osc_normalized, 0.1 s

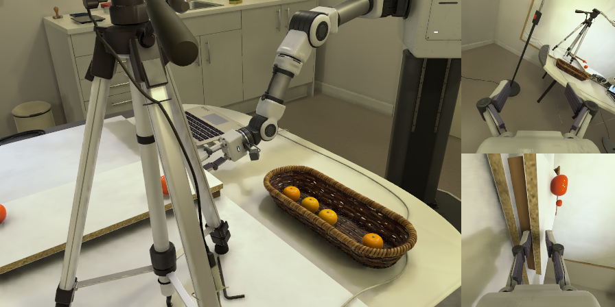R 657 -747 63, 66 -71 -26, 18 -19 97, 27. L 580 327 189, 78 -62 -13, -53 -75 41, 96. Camera 1636 -461 612, -87 -18 -45, -18 98 -4

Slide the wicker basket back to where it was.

[-0.019, 0.016, 0.002, 0.000, 0.000, 0.000, 0.43, 0.003, -0.001, -0.001, 0.000, 0.000, 0.000, -1.00]
